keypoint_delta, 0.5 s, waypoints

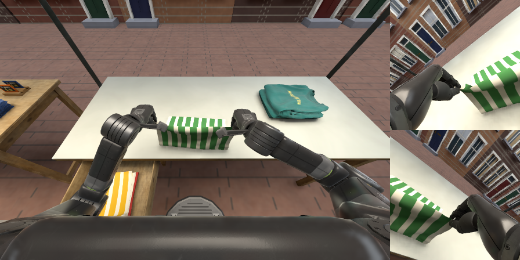R 165 437 334, 1 96 29, 4 -29 96, 0, tips 15 38 125, 20 52 126, 3 50 126, -13 47 121, -28 49 109. L -181 437 358, 0 96 29, 1 29 -96, 0, tips 14 -45 124, 22 -54 127, 4 -45 123, -12 -47 122, -28 -49 109. Base. Head 0 54. Camera 1446, 0 81 58, 100 0 0

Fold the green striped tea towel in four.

R503528527500503491500504491t504534483i499481491m502490494r500501501l500500500 L502528531499503486499502496t504470484i497521491m501503498r500500500l500500500 E499500
